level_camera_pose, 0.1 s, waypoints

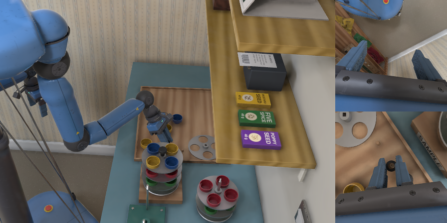R 53 1178 1164, 45 86 -22, -43 0 -91, 21. L -551 1179 1357, 1 100 0, -70 0 72, 94. Base. Camera 2085, 3 65 76, 100 -5 0
R513794541545586478457500409021 L362795589501600500430500572094 B500500500

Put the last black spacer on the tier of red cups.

R516783538545587479457500410014 L362795589501600501430500572094
